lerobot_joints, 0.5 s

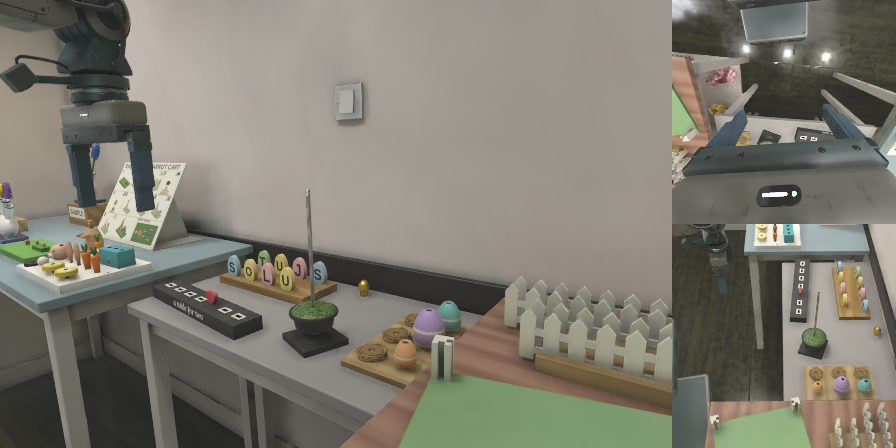R joints -5 -5 0 97 0 88 5, 411 32 315, 0 0 -100, 0 100 0, 110. Torso joints 301. Base. Camera 65 -491 381, 86 48 -19, 48 -88 -4
{"j1.pos": -4.7, "j2.pos": -5.4, "j3.pos": 0.5, "j4.pos": 97.5, "j5.pos": 0.1, "j6.pos": 88.0, "j7.pos": 5.2, "grip.pos": 100, "t1.pos": 301.3, "forward.pos": 0.0, "left.pos": 0.0, "turn_left.pos": 0.0}

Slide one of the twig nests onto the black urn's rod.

{"j1.pos": -4.7, "j2.pos": -5.5, "j3.pos": 0.5, "j4.pos": 97.6, "j5.pos": 0.0, "j6.pos": 88.0, "j7.pos": 5.2, "grip.pos": 100, "t1.pos": 301.3, "forward.pos": 144.3, "left.pos": 12.6, "turn_left.pos": 10.3}
